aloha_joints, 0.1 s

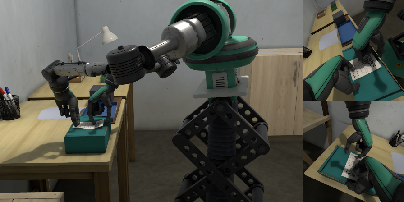R joints 53 1 -73 90 27 -76 71, 404 207 83, -22 26 -94, 96 25 -16, 22, tips 15 22 125, 15 76 126, 7 43 75, -10 40 66, -21 39 60. L joints 69 57 -73 84 100 -73 -44, 479 260 86, -27 14 -95, -33 91 23, 23, tips 15 -20 124, 15 -73 126, 6 -43 75, -10 -40 67, -21 -39 60. Torso joints 252. Base. Camera -145 1412 520, 27 -92 -27, -96 -27 -2
[1.200, 0.994, -1.267, 1.474, 1.752, -1.273, -0.766, 0.24, 0.015, -0.020, 0.124, 0.015, -0.073, 0.126, 0.006, -0.043, 0.075, -0.010, -0.040, 0.067, -0.021, -0.039, 0.060, 0.932, 0.013, -1.267, 1.579, 0.470, -1.325, 1.238, 0.23, 0.015, 0.022, 0.125, 0.015, 0.076, 0.126, 0.007, 0.043, 0.075, -0.010, 0.040, 0.066, -0.021, 0.039, 0.060, 0.252, 0.000, 0.000, 0.000]

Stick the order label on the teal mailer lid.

[1.197, 0.985, -1.276, 1.465, 1.741, -1.272, -0.764, 0.32, 0.014, -0.020, 0.124, 0.014, -0.088, 0.126, 0.006, -0.043, 0.075, -0.010, -0.041, 0.066, -0.021, -0.039, 0.060, 0.920, 0.020, -1.275, 1.593, 0.466, -1.337, 1.248, 0.08, 0.015, 0.024, 0.124, 0.014, 0.070, 0.126, 0.007, 0.043, 0.075, -0.010, 0.040, 0.066, -0.021, 0.039, 0.060, 0.252, 0.000, 0.000, 0.000]
